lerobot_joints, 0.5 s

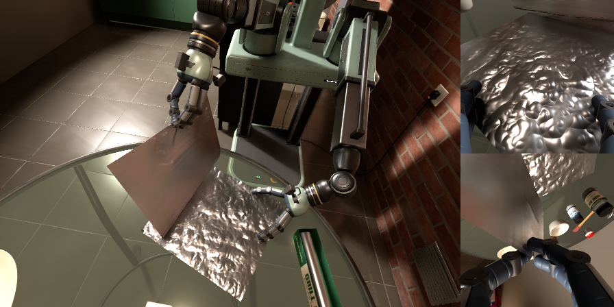R joints 15 106 43 -2 -66 -63, 630 -331 297, 61 -20 -76, 58 77 26, 0, tips 0 -15 144, 12 -4 145, -12 3 145. L joints -7 70 190 63 -61 -11, 670 -101 16, 22 -82 -54, -97 -22 -6, 126, tips 0 75 145, 12 -74 147, -12 -74 146. Torso joints 568. Camera 975 -194 625, -65 -3 -76, -14 99 8
{"right_j1.pos": 14.6, "right_j2.pos": 105.8, "right_j3.pos": 42.8, "right_j4.pos": -2.4, "right_j5.pos": -65.7, "right_j6.pos": -62.6, "right_grip.pos": 0, "right_thumb_x.pos": 0.0, "right_thumb_y.pos": -14.5, "right_thumb_z.pos": 143.6, "right_index_x.pos": 11.5, "right_index_y.pos": -3.6, "right_index_z.pos": 145.3, "right_middle_x.pos": -11.5, "right_middle_y.pos": 3.0, "right_middle_z.pos": 144.7, "left_j1.pos": -7.2, "left_j2.pos": 69.8, "left_j3.pos": 190.2, "left_j4.pos": 63.2, "left_j5.pos": -61.2, "left_j6.pos": -10.9, "left_grip.pos": 100, "left_thumb_x.pos": 0.0, "left_thumb_y.pos": 75.4, "left_thumb_z.pos": 144.8, "left_index_x.pos": 11.5, "left_index_y.pos": -74.1, "left_index_z.pos": 146.5, "left_middle_x.pos": -11.5, "left_middle_y.pos": -73.8, "left_middle_z.pos": 146.1, "t1.pos": 568.1}

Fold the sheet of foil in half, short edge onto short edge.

{"right_j1.pos": 19.8, "right_j2.pos": 109.5, "right_j3.pos": 43.4, "right_j4.pos": 0.0, "right_j5.pos": -69.6, "right_j6.pos": -69.0, "right_grip.pos": 0, "right_thumb_x.pos": 0.0, "right_thumb_y.pos": -13.6, "right_thumb_z.pos": 143.8, "right_index_x.pos": 11.5, "right_index_y.pos": -4.4, "right_index_z.pos": 144.5, "right_middle_x.pos": -11.5, "right_middle_y.pos": 2.9, "right_middle_z.pos": 144.7, "left_j1.pos": -7.4, "left_j2.pos": 69.6, "left_j3.pos": 190.3, "left_j4.pos": 62.9, "left_j5.pos": -60.6, "left_j6.pos": -11.3, "left_grip.pos": 100, "left_thumb_x.pos": 0.0, "left_thumb_y.pos": 72.4, "left_thumb_z.pos": 146.8, "left_index_x.pos": 11.5, "left_index_y.pos": -74.1, "left_index_z.pos": 146.5, "left_middle_x.pos": -11.5, "left_middle_y.pos": -71.9, "left_middle_z.pos": 148.0, "t1.pos": 567.7}
